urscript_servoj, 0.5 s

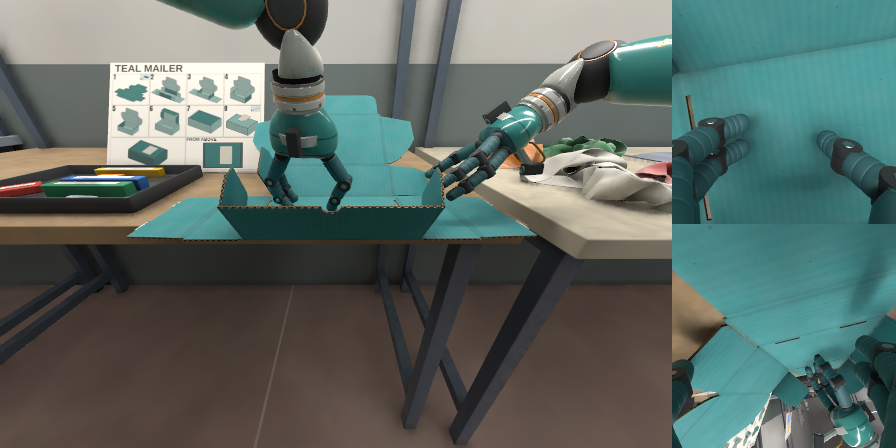R joints 66 61 -36 80 -65 71 32, 569 -183 848, 3 76 -65, -98 16 14, 126, tips 0 -81 141, 12 65 147, -12 66 147. L joints 112 45 -91 102 -106 71 -16, 535 40 822, 30 -1 -95, -20 -98 -5, 53, tips 0 35 145, 12 -35 146, -12 -36 147. Torso joints 407. Base. Head 0 28. Camera 188 -1 963, 88 0 -47, 0 -100 0
servoj([1.1584, 1.0648, -0.6251, 1.3920, -1.1401, 1.2475, 0.5650]) # right
rq_move(0) # right
set_thumb([0.000, -0.081, 0.141]) # right
set_index([0.012, 0.065, 0.147]) # right
set_middle([-0.012, 0.066, 0.147]) # right
servoj([1.9514, 0.7805, -1.5895, 1.7736, -1.8561, 1.2332, -0.2728]) # left
rq_move(147) # left
set_thumb([0.000, 0.035, 0.145]) # left
set_index([0.012, -0.035, 0.146]) # left
set_middle([-0.012, -0.036, 0.147]) # left
set_torso([0.407])
set_base([0.000, 0.000, 0.0000])
set_head([-0.0003, 0.4896])

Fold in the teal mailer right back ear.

servoj([1.1833, 1.0213, -0.6842, 1.6213, -1.2224, 1.1226, 0.7868]) # right
rq_move(45) # right
set_thumb([0.000, -0.057, 0.147]) # right
set_index([0.012, 0.064, 0.148]) # right
set_middle([-0.012, 0.064, 0.148]) # right
servoj([1.9341, 0.7655, -1.6034, 1.7560, -1.8706, 1.2178, -0.2771]) # left
rq_move(126) # left
set_thumb([0.000, 0.046, 0.147]) # left
set_index([0.012, -0.035, 0.147]) # left
set_middle([-0.012, -0.036, 0.148]) # left
set_torso([0.405])
set_base([0.000, 0.000, 0.0020])
